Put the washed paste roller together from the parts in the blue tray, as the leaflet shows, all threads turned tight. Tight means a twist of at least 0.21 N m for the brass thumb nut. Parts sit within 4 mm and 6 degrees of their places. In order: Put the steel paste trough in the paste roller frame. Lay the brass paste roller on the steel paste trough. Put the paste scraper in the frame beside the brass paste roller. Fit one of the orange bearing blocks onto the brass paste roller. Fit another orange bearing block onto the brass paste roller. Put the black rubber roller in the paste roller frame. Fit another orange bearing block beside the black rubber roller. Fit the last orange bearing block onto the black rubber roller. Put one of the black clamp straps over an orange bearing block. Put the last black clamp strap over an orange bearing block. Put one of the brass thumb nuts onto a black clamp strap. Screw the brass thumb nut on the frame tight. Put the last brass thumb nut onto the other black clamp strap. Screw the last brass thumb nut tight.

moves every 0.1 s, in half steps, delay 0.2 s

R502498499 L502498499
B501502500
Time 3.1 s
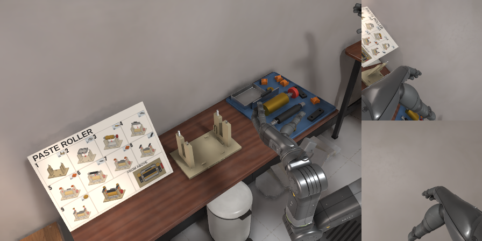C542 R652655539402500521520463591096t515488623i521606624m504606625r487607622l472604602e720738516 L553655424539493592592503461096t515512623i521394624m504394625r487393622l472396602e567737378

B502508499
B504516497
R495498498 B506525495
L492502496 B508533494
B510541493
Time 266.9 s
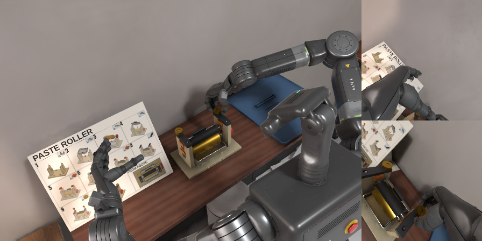C542 R512704484501600500411501546035t515522624i521572626m503572626r487572622l473574610e612648478 L442655398552493585585503448096t515512623i521394624m504394625r487393622l472396602e449737352

R503500503498402501500
R505498502500398500500
R504498501501392502500
R502498499500386500500
R502500499498380501500e399534502
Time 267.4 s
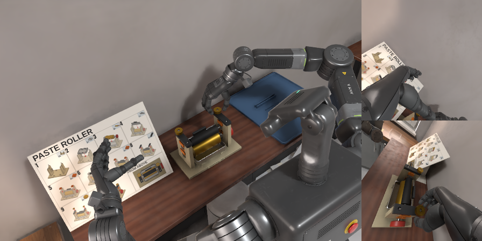C542 R512704484501600500406501466035t515522624i521572626m503572626r487572622l473574610e610666485 L442655398552493585585503448096t515512623i521394624m504394625r487393622l472396602e449737352

R502500499500376500500
R503498501500376500500t500501500i500499500m501498499r500498500l500501500
R502498499500406500500t500506500i500494500m501494499r500494500l500497500
R502498499499452498500
Rt500505500i500494500m500495500r500494500
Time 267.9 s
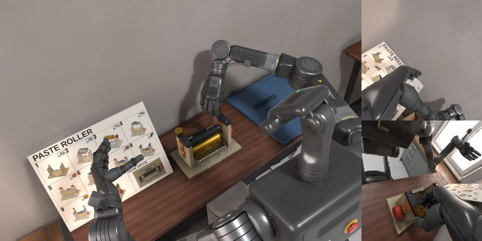C542 R512704485499600500469499405033t515522624i521571626m504570625r487570622l473574610e589672483 L442655398552493585585503448096t515512623i521394624m504394625r487393622l472396602e449737352

Rt500499500i500499500m500496500r500494500l500495500
R504498501502502499500m500498500r500494500
Rt501505499i500496499m500500499r500497500l500492500
R502500499502530499500t501510498i500493498m500499499e535496509
R504500499502570499500t501512497i500492498m500498499
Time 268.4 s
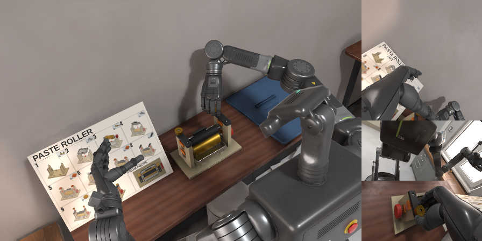C542 R512704484500600500480500402025t515526624i521567626m504566625r487560622l473566610e582672481 L442655398552493585585503448096t515512623i521394624m504394625r487393622l472396602e449737352

R504498499500604500500t500507499i500494499e612488522
R506496498501618502500t502507499
R503496497501622502500t503508498i499493498
R502498495501618502500t504509498i499492498e592454495
R501498496499612503500m500497499e570432482
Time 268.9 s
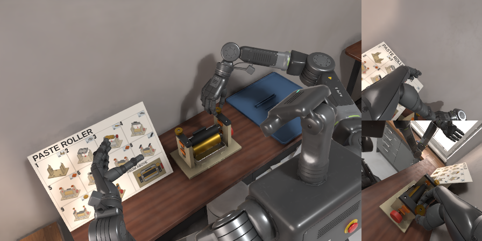C542 R512704484501600501417502444022t513529624i521567626m504565625r487560622l473562610e604668485 L442655398552493585585503448096t515512623i521394624m504394625r487393622l472396602e450737352

R501498496499604503500t504510498m500498499
R501498496501600502500
R501498496501596502500e499420466
R499498496501594502500
R499498496500598500500
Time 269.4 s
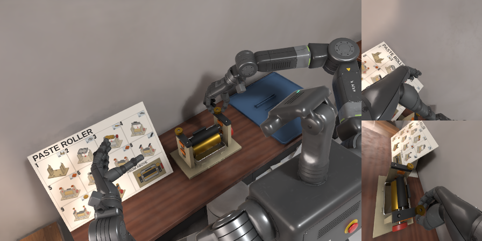C542 R512704484501600500404501527022t513529624i521566626m504565625r487560622l473562610e614652480 L442655398552493585585503448096t515512623i521394624m504394625r487393622l472396602e449737352

R499498496502604499500
R499498498502612499500e414434454
R497498499502620499500t505510498
R497496499502624499500
R497498499502624499500
